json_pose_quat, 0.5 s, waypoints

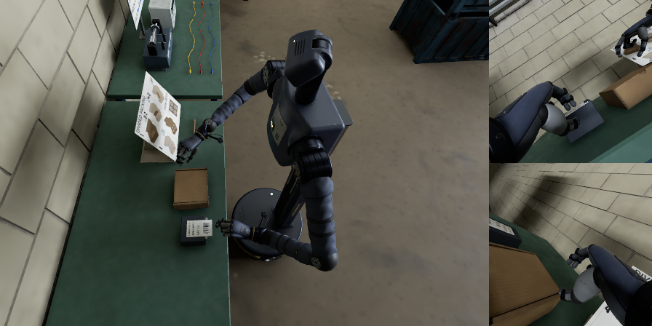R 506 -118 138, 50 44 -75, 57 49 67, 52, tips 15 13 124, 24 81 126, 6 80 125, -10 40 66, -21 39 60. L 377 217 79, 79 -31 -52, -49 17 -85, 22, tips 15 -28 124, 24 -66 125, 6 -65 125, -10 -40 66, -22 -39 60. Base. Camera 427 611 1284, -16 -50 -85, -98 20 7
{"right": {"position": [0.506, -0.118, 0.138], "rotation": [0.146, 0.388, 0.850, 0.325], "gripper": 0.052, "thumb": [0.015, 0.013, 0.124], "index": [0.024, 0.081, 0.126], "middle": [0.006, 0.080, 0.125], "ring": [-0.010, 0.040, 0.066], "little": [-0.021, 0.039, 0.060]}, "left": {"position": [0.377, 0.217, 0.079], "rotation": [0.272, -0.499, 0.716, -0.407], "gripper": 0.022, "thumb": [0.015, -0.028, 0.124], "index": [0.024, -0.066, 0.125], "middle": [0.006, -0.065, 0.125], "ring": [-0.010, -0.040, 0.066], "little": [-0.022, -0.039, 0.060]}, "base": [0.000, 0.000, 0.000]}

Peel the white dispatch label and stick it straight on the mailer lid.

{"right": {"position": [0.507, -0.117, 0.138], "rotation": [0.146, 0.390, 0.849, 0.326], "little": [-0.021, 0.039, 0.059]}, "left": {"position": [0.378, 0.222, 0.075], "rotation": [0.277, -0.485, 0.719, -0.414], "gripper": 0.023, "thumb": [0.015, -0.027, 0.124], "little": [-0.021, -0.039, 0.059]}, "base": [0.000, 0.000, -0.001]}
